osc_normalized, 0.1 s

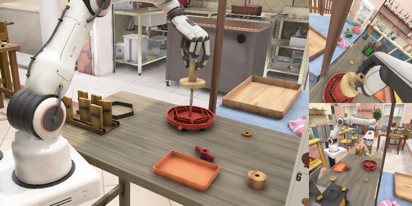R 720 110 263, 1 0 -100, 34 -94 0, 24, tips 21 43 177, 34 88 178, 9 89 178, -14 60 80, -31 59 73. Base. Camera -152 -791 589, 56 74 -37, 80 -59 2

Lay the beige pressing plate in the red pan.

[0.000, -0.001, -0.100, 0.000, 0.000, 0.000, 0.87, 0.000, 0.000, 0.000, 0.000, 0.000, 0.000, 0.000, 0.000, 0.000, 0.000, 0.000, 0.000, 0.000, 0.000, 0.000, 0.000, 0.000, 0.000]
